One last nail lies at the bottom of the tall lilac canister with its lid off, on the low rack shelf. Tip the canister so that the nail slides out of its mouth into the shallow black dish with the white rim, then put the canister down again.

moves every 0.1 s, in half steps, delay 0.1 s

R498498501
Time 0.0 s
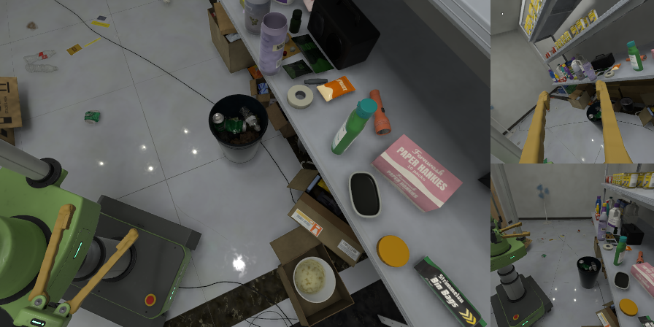C568 R438610268531507595589531468096e366494244

R501500504
R507502511498500499500
R518508522496500501500
R529516536493502502500
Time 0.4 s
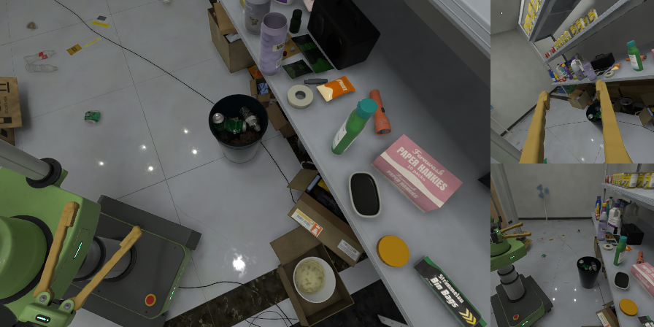C568 R440611269531508595590531468096e367494243

R541522552491504502500
R551528568489504501500
R556532578487504502500
R557532580487504502500
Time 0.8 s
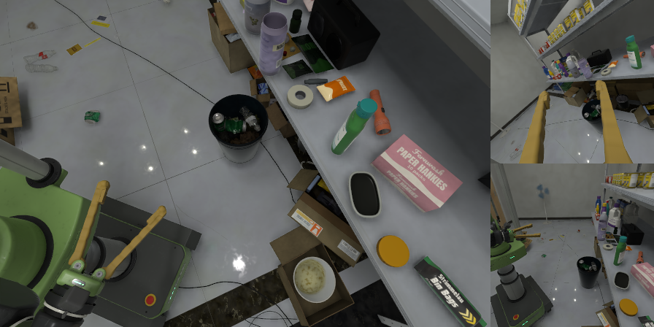C568 R449616281532515593589530465096e371494245

R554530583487506500500
R556530584487506500500
R557532586485504500500
R557530588485504500500
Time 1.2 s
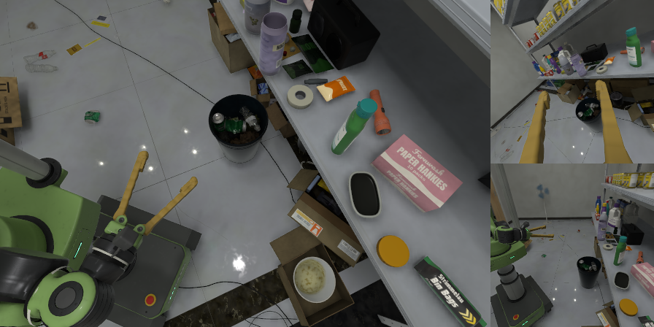C568 R462623299535524591587527460096e377495249

R554530590487506500500
R552528591488506498500
R554528592488506498500
R551526595488504498500
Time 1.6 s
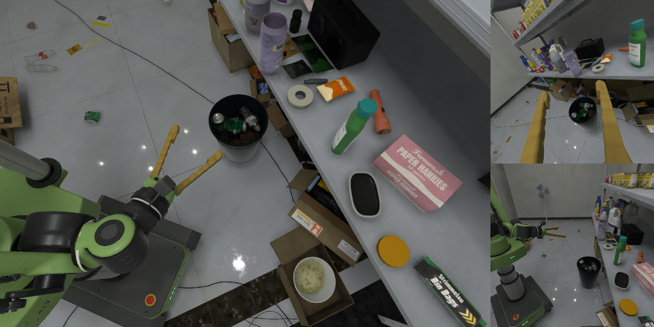C568 R474630318537532587586523455096e385497255

R546524596488504498500
R543522599489504497500
R539520598489504497500
R538520601490504497500
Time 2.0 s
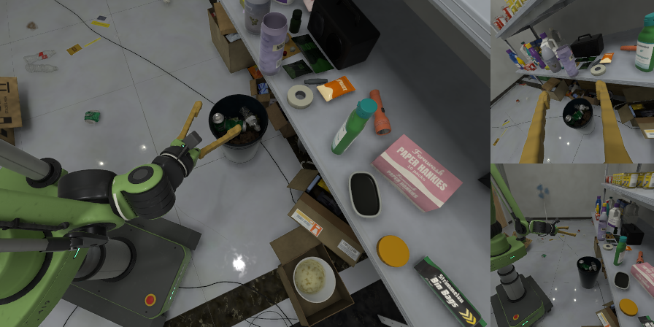C568 R484635338540538583585518451096e391499264

R536518603490504497500
R535516605490504497500
R533518604490504497500
R534520602491502495500
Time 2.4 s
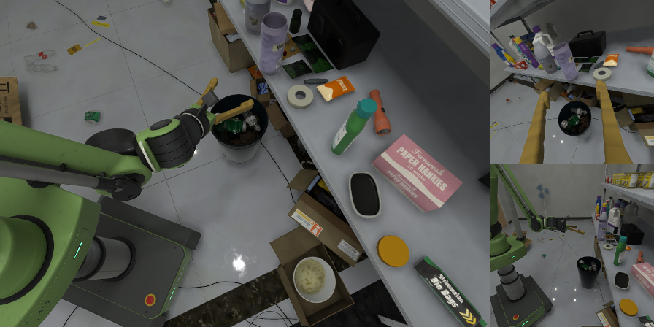C568 R491639360543543579584512447096e396502275

R536522603491502495500
R538522601491504495500
R537524599491504495500
R536526596491502495500
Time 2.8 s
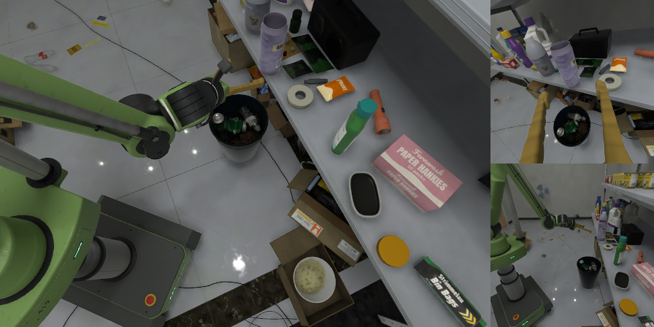C568 R499644381546547575583506445096e401507287

R533524585493502496500
R527518571495502496500
R517514553
R510510536498500499500
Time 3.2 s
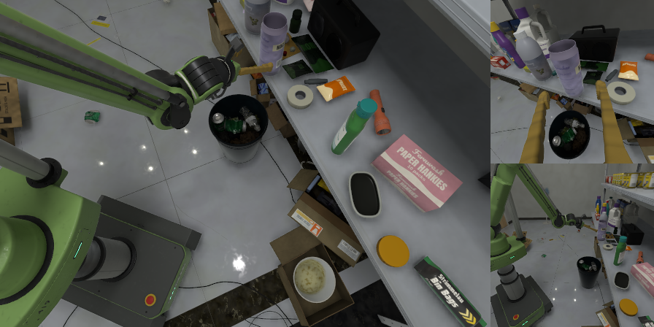C568 R506649398548550572583501444096e407514298

R503504518
R500500508
hold
hold
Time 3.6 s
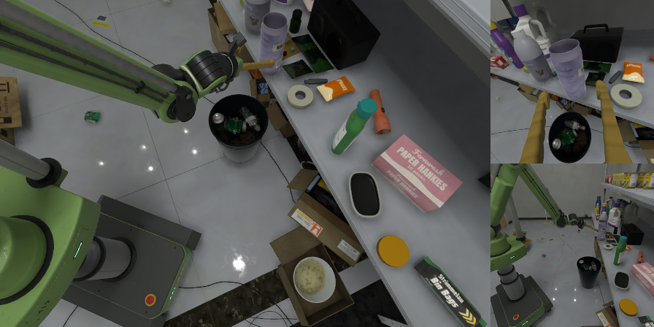C568 R507650402548550572583501444096e408516301

hold
hold
hold
R496498501
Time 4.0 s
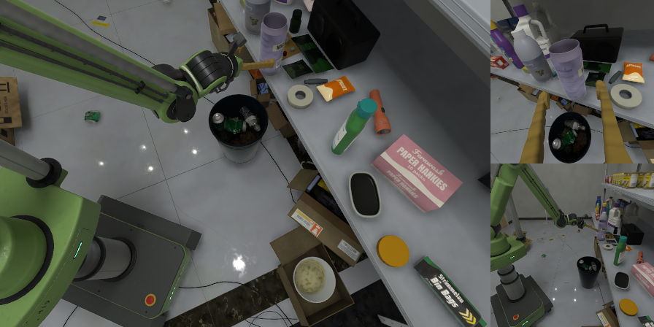C568 R507650402548550572583501444096e408516301

hold
hold
hold
R502500507
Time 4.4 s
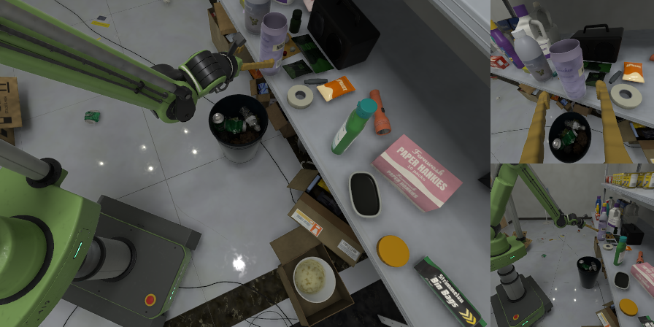C568 R507650402548550572583501444096e408516301

R508504515
R515510527
R522514538
R530520547
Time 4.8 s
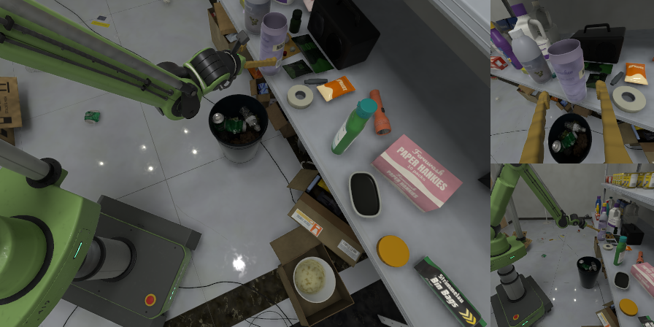C568 R510652405548550572583501444096e409517303

R532526552
R531530551
R528528546
R524524539
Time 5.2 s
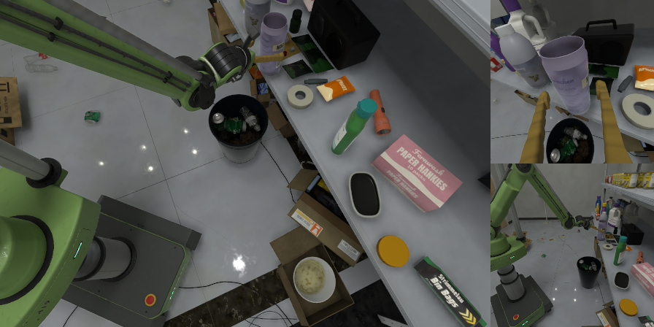C568 R517657416548550572583501444096e415525309

R518518531
R511512520
R505506510
R501502504
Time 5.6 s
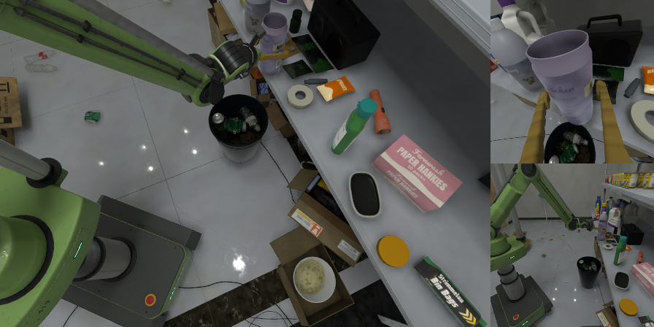C568 R521661421548550572583501444096e419530314

hold
R498498501498500499475
hold
R498498501
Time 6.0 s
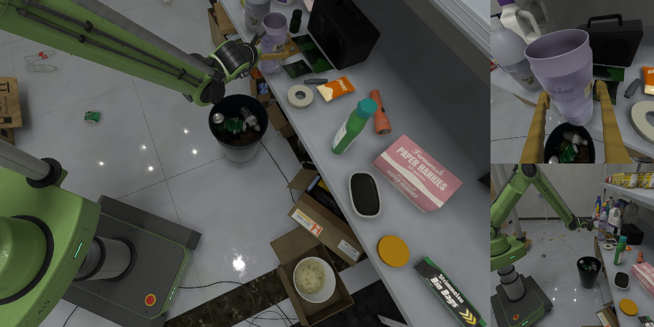C568 R521661422548550572583500444096e419531314

hold
hold
hold
hold
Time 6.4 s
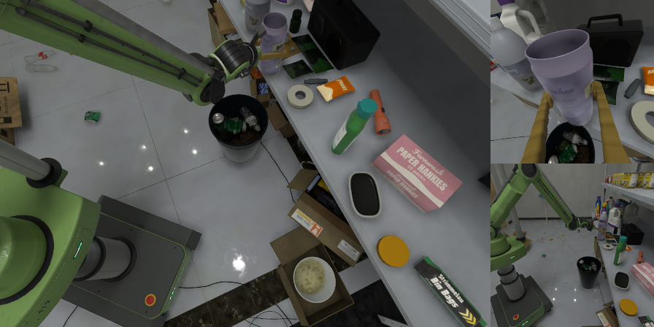C568 R521661422549550571583500444081e419531314

hold
hold
R498492501
R498482501
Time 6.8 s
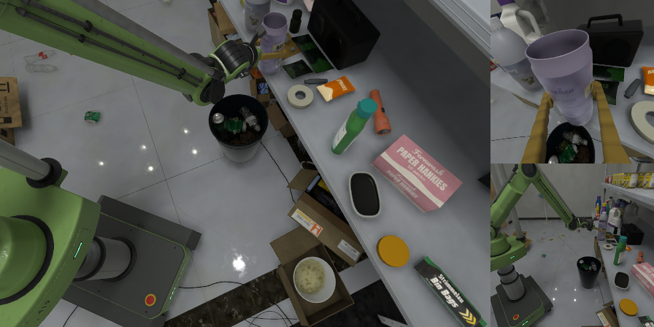C568 R521661422549550572583500444080e419531314

R498468501
R498460499
R498464499
R498474501
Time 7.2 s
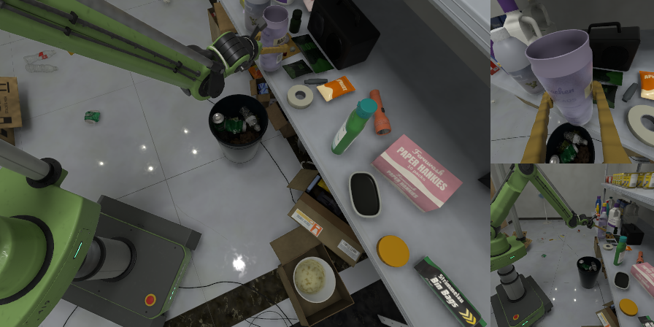C568 R521655421548551571583500444080e416527312

hold
R498494501
hold
hold
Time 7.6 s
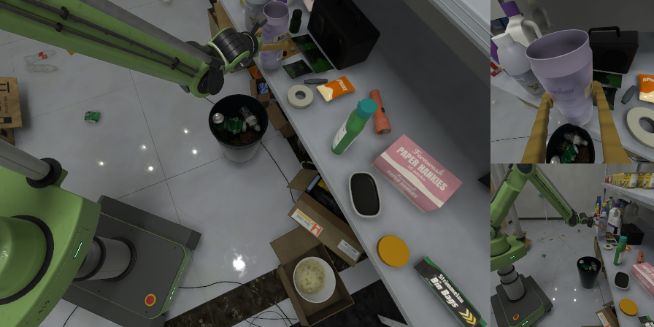C568 R521653422549550571583500444080e415526311

R498496493
R499494483496502499500
R502488465492504498500
R504484451489504497500
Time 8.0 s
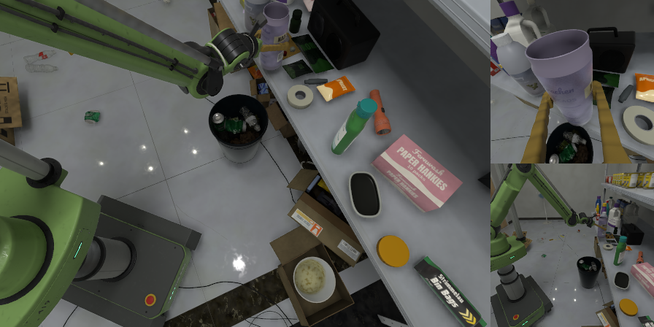C568 R521652419549551570582499443080e415525310

R509478430484506497500
R510478413480506498500
R511476401476508497500
R514478391475508494500
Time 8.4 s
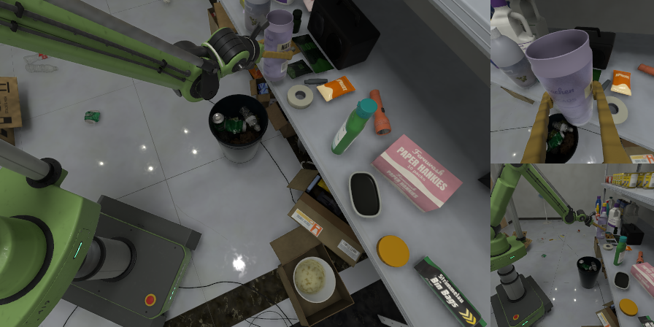C568 R523648403553559562580490441080e411518302

R517482388475510494500
R518488386474510496500
R520494387472510496500
R520498385472510496500
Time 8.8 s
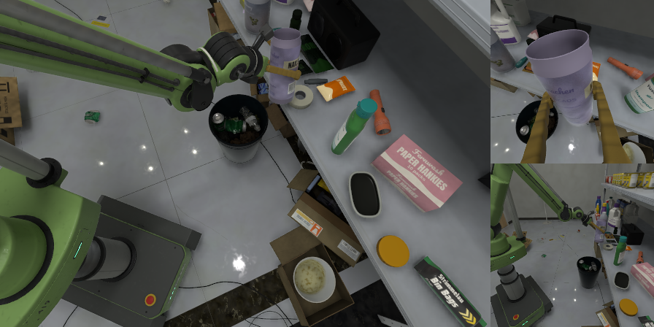C568 R527645379558567547576477439080e405511292

R522502387472510496500
R524506386472510496500
R526510387471510498500
R527512389471510498500
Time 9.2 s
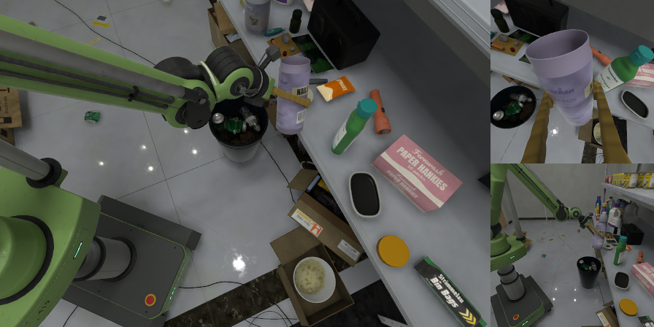C568 R532646354562573529571463441080e403507285

R529514390472510496500
R532514388472510496500
R535514391472512496500
R539516391471512498500
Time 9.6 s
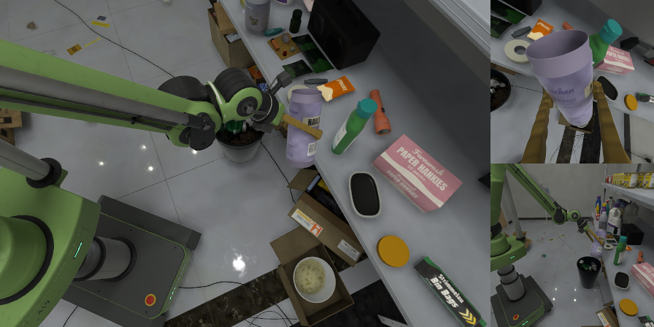C568 R539649331565575511567450445080e404507281

R544516394471510498500
R549518394471510498500
R552516399471512498500
R555518402471512498500
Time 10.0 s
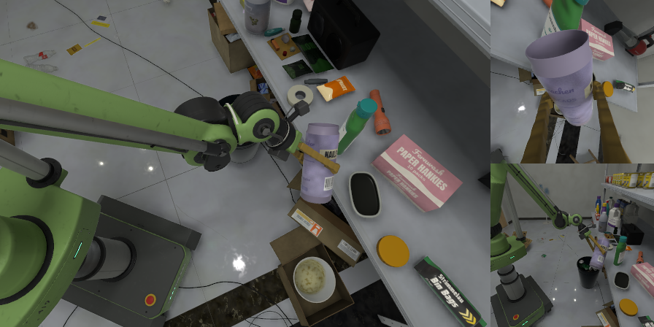C568 R549653308566574492562439451080e411510278

R561518401471512498500
R562518404471510498500
R566518407471510498500
R567518410472512496500
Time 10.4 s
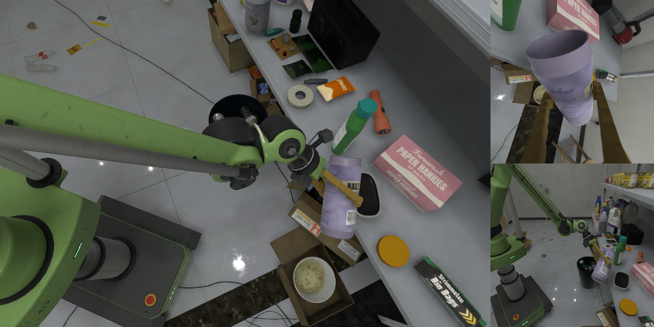C568 R561657287566570472558429460080e421516277

R563516415474510496500
R558514426476508497500
R548512439480508498500
R539510453484506499500
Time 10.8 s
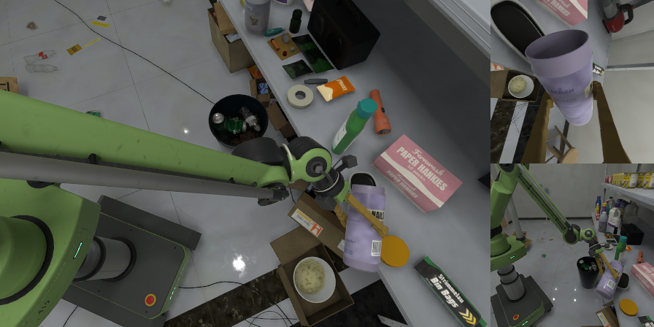C568 R574661270564563456555422469080e433525276

R526504468490504499500
R516500482494502498500
R506498494
R501498498
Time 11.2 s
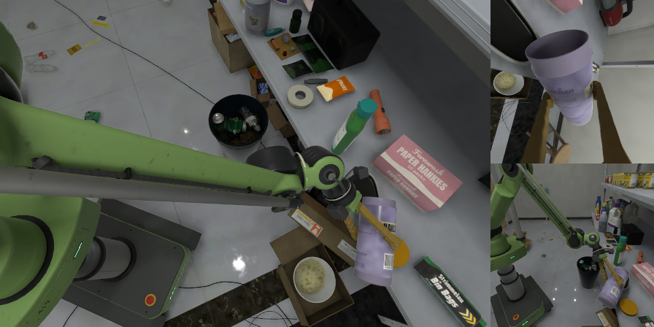C568 R580662263563559450553420473080e439530275

hold
hold
R499498502496500501500
R499500502493500502500
R501502502487500502500
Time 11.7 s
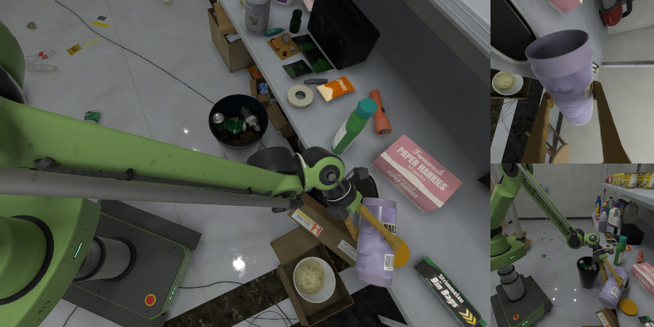C568 R580662263563558449554420474080e440530275

R501504502482500503500
R502506507476502503500
R504504507474502505500
R504502507474500505500
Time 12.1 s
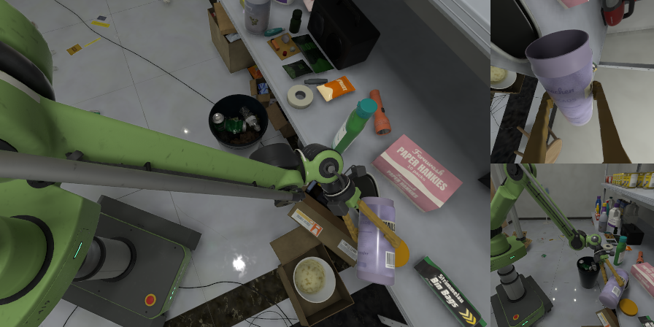C568 R580663264562553442555418484080e443534278

R504498507475500505500
R502496507478500504500
R502494507480500502500
R500494506483500501500
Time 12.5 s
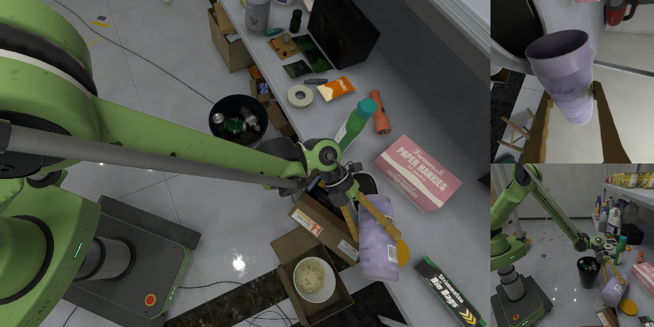C568 R582664265560544433558419499080e447540283

R500494508485500502500
R500492508487500502500
R500490508487500502500
R500490508485500502500
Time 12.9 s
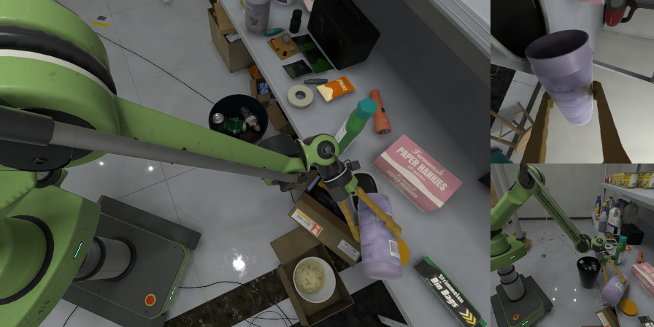C568 R582663267560537429560420508080e449544285

R500490506485500502500
R500490508485500502500
R500490508487500502500
R499490510487500502500
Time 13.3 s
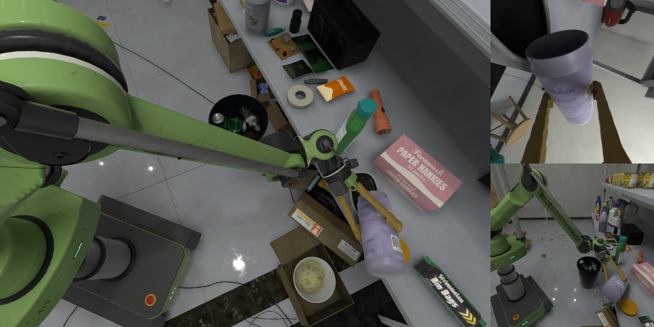C568 R582661268559531425561422516080e450547288

R499488510485500502500
R499488510485500502500
R502488509485502502500
R502488509487502502500
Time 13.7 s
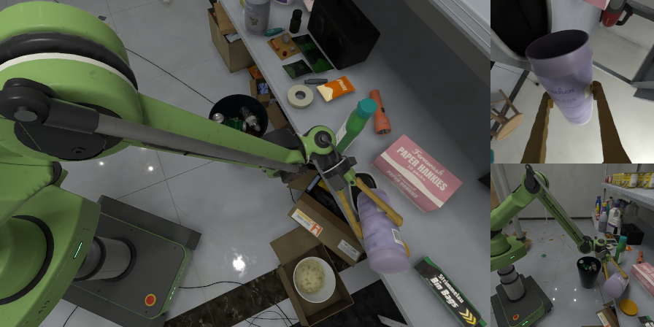C568 R583660270559524423562426524080e451549290

R501488511487500502500
R499488510487500502500
R500492508489500503500
R500494506491500502500
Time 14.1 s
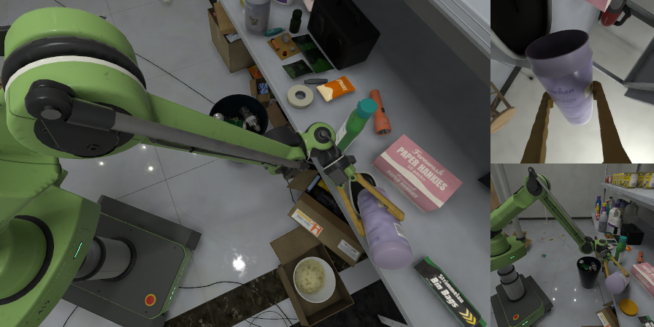C568 R583658272558517420564429531080e452552292

R499494504
hold
R498496501
hold
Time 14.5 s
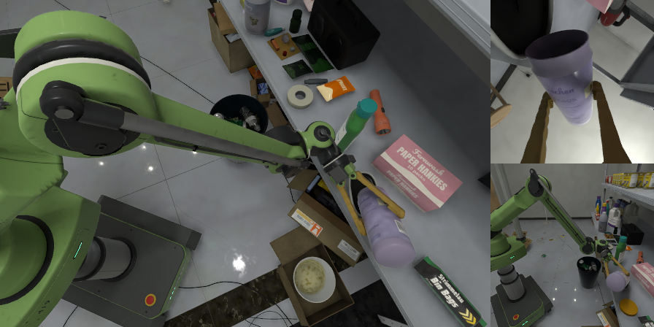C568 R583657273558515420564431533080e453553293

hold
R498490501502500501500
R494484505506498500500
R482478511515498500500
R469476520521496500500
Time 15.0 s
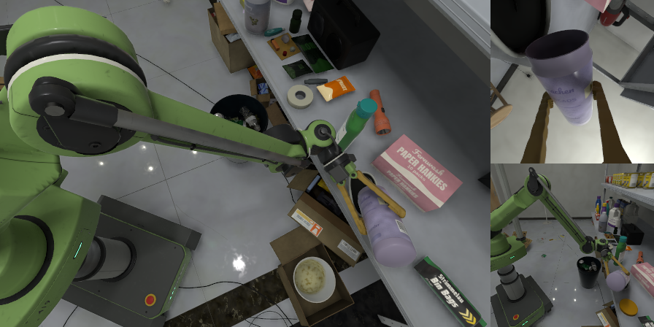C568 R583656273558516420564431532080e451551292

R449478531529494500500
R435484541533492502500
R427488553537492503500
R426490559538492505500
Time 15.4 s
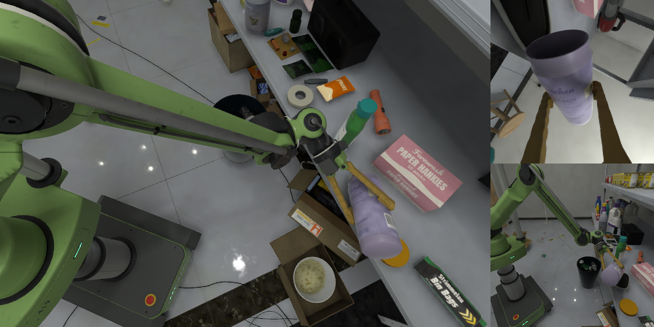C568 R573652279561531427563426521080e441537291

R426492563538492505500
R429492570538492505500
R433492576538492505500
R439490578538494505500
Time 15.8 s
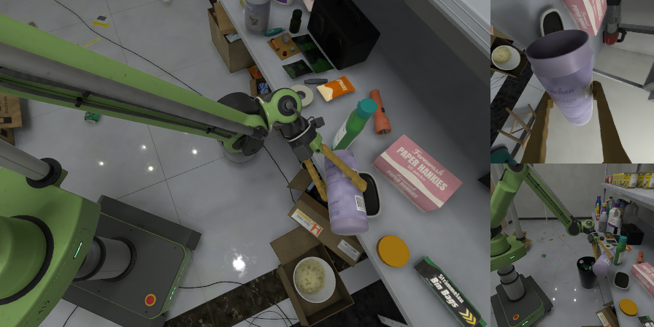C568 R558651293564551443565424504080e426523290

R443490585538494505500
R447492591538492505500
R453492594538492505500
R456492595538494505500
